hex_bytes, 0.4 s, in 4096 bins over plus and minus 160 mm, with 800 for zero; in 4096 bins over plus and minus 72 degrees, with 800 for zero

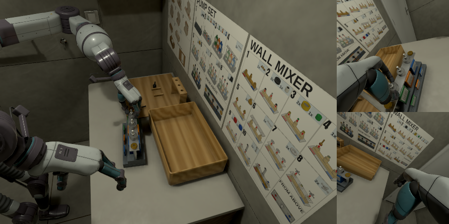R -184 501 264, 1 100 0, 99 -1 12, 119, tips 21 -14 152, 30 130 154, 6 130 154. L -154 675 699, -2 100 -1, -86 -1 51, 16, tips 22 -33 154, 23 -84 155, 9 -55 79. Camera 1711, 2 69 72, 100 -2 0

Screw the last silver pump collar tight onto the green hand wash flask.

8028018008008008000008008008008008008008008008007F580D81A7FC7F837DD4F7FD8298027F47DA7FC80080785A
